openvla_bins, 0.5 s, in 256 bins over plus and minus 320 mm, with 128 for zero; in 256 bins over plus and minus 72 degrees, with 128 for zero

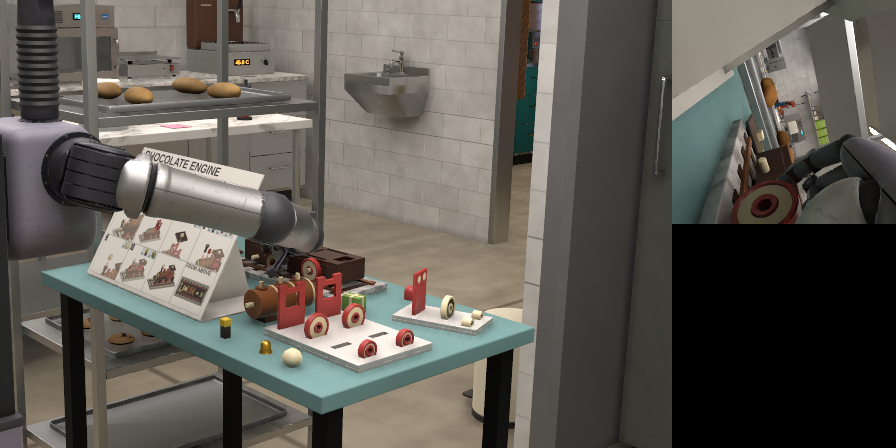R -128 78 2170, -1 63 78, -61 -62 49, 28, tips 13 12 104, 13 67 105, 5 38 53, -8 36 47. Base. Camera 615, 2 -97 -22

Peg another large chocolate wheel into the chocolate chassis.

129 128 129 129 129 127 41 128 128 128 128 128 128 128 128 128 128 128 128 128 128 128
